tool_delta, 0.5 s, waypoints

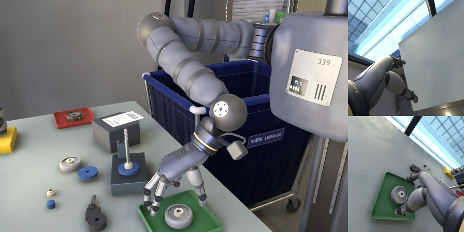R 5 421 517, 0 100 1, -98 0 -19, 94, tips 16 -8 124, 23 100 126, 6 104 125, -10 40 66, -21 39 59. L 219 236 212, 0 100 0, 85 0 52, 96, tips 15 12 123, 21 -106 124, 4 -106 125, -13 -107 122, -28 -104 102. Base. Camera 465, 0 39 92, 100 1 0

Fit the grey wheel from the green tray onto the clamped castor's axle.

R503498492500500514478t500511500i500491499m500486500r500500500l500500500 L500500500 B500500500
